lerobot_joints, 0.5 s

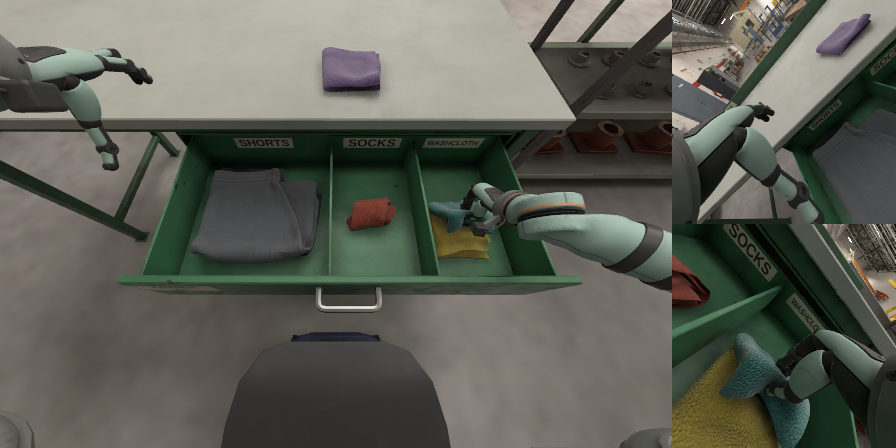R joints 32 83 -33 128 50 -67 86, 504 -311 78, 7 0 -100, 100 0 7, 11, tips 11 16 105, 18 40 105, 3 41 107. L joints 61 79 -4 135 114 -125 103, 491 266 336, 9 0 -100, -100 -2 -9, 81, tips 13 31 89, 18 -110 90, 3 -110 91. Torso joints 97. Base. Head 0 45. Camera 244 0 550, 42 0 -91, 0 -100 0
{"right_j1.pos": 31.6, "right_j2.pos": 82.7, "right_j3.pos": -32.7, "right_j4.pos": 128.2, "right_j5.pos": 49.6, "right_j6.pos": -66.8, "right_j7.pos": 86.2, "right_grip.pos": 14, "right_thumb_x.pos": 10.9, "right_thumb_y.pos": 16.4, "right_thumb_z.pos": 104.6, "right_index_x.pos": 17.8, "right_index_y.pos": 39.6, "right_index_z.pos": 104.7, "right_middle_x.pos": 3.1, "right_middle_y.pos": 40.7, "right_middle_z.pos": 106.7, "left_j1.pos": 60.6, "left_j2.pos": 78.9, "left_j3.pos": -3.7, "left_j4.pos": 134.8, "left_j5.pos": 114.3, "left_j6.pos": -124.9, "left_j7.pos": 102.9, "left_grip.pos": 100, "left_thumb_x.pos": 12.9, "left_thumb_y.pos": 30.9, "left_thumb_z.pos": 89.0, "left_index_x.pos": 18.0, "left_index_y.pos": -109.8, "left_index_z.pos": 89.9, "left_middle_x.pos": 3.5, "left_middle_y.pos": -110.4, "left_middle_z.pos": 90.7, "t1.pos": 97.0, "forward.pos": 0.0, "left.pos": 0.0, "turn_left.pos": 0.0, "pan.pos": -0.1, "tilt.pos": 45.0}

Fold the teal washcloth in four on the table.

{"right_j1.pos": 32.2, "right_j2.pos": 81.8, "right_j3.pos": -34.9, "right_j4.pos": 126.9, "right_j5.pos": 53.4, "right_j6.pos": -67.9, "right_j7.pos": 84.3, "right_grip.pos": 0, "right_thumb_x.pos": 18.0, "right_thumb_y.pos": 62.2, "right_thumb_z.pos": 83.4, "right_index_x.pos": 13.8, "right_index_y.pos": 13.8, "right_index_z.pos": 88.1, "right_middle_x.pos": 5.1, "right_middle_y.pos": 24.8, "right_middle_z.pos": 96.6, "left_j1.pos": 60.7, "left_j2.pos": 78.9, "left_j3.pos": -3.8, "left_j4.pos": 134.8, "left_j5.pos": 114.3, "left_j6.pos": -124.9, "left_j7.pos": 102.9, "left_grip.pos": 100, "left_thumb_x.pos": 12.4, "left_thumb_y.pos": 31.7, "left_thumb_z.pos": 88.6, "left_index_x.pos": 17.9, "left_index_y.pos": -109.9, "left_index_z.pos": 89.8, "left_middle_x.pos": 3.5, "left_middle_y.pos": -110.4, "left_middle_z.pos": 90.7, "t1.pos": 96.9, "forward.pos": 0.0, "left.pos": -0.1, "turn_left.pos": 0.0, "pan.pos": -0.1, "tilt.pos": 45.0}
